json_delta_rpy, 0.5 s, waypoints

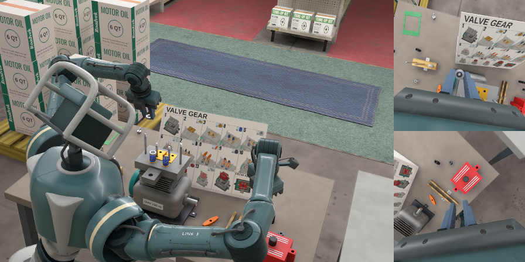R 483 -278 262, 14 7 -99, -10 -99 -9, 18. L 406 241 327, 32 20 -93, 51 -86 -1, 21. Base. Camera -332 -964 1165, 53 66 -54, 80 -60 5

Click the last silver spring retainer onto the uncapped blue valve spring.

{"right": {"position": {"x": 0.0, "y": -0.1, "z": -0.1}}, "left": {"position": {"x": -37.4, "y": -116.0, "z": 4.6}, "rotation": {"roll": -0.2, "pitch": 0.2, "yaw": -0.1}, "grip": 0.00}}
